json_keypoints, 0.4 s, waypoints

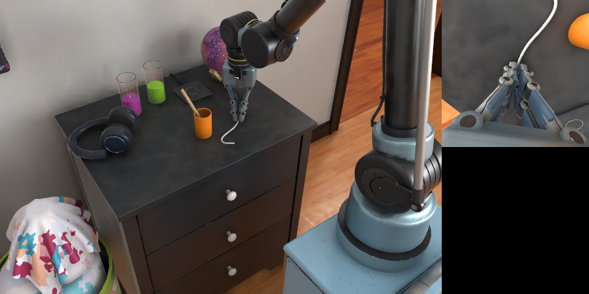R 740 52 19, 0 0 -100, 72 69 0, 4. Camera -69 636 740, 64 -41 -65, -55 -83 -2
{"arm": {"points": [740.6, 51.7, 138.7, 732.0, 43.4, 18.7, 749.0, 59.8, 18.7]}}

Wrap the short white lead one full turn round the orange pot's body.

{"arm": {"points": [741.2, 51.5, 139.5, 733.2, 45.0, 19.5, 748.5, 57.9, 19.5]}}
